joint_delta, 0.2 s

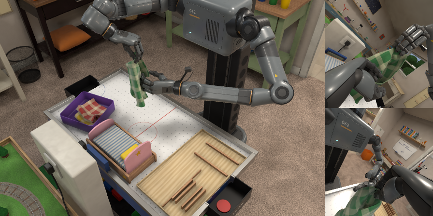R joints 73 49 -38 89 132 -98 -57, 500 -49 394, -14 16 -98, -56 80 21, 0, tips 15 37 124, 24 51 125, 6 50 126, -13 47 121. L joints 16 51 -50 123 0 3 133, 457 -43 279, -17 -99 0, -99 17 -1, 26, tips 17 -25 124, 25 -68 125, 6 -68 124, -14 -68 121. Torso joints 634. Base. Camera 1137 750 1070, -50 -52 -69, -70 72 -4

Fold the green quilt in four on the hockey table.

Rt505527489i499483492m500490495r500501500 L505488494498498489496500t500500500i500501500m500500500r500500500 B500500500
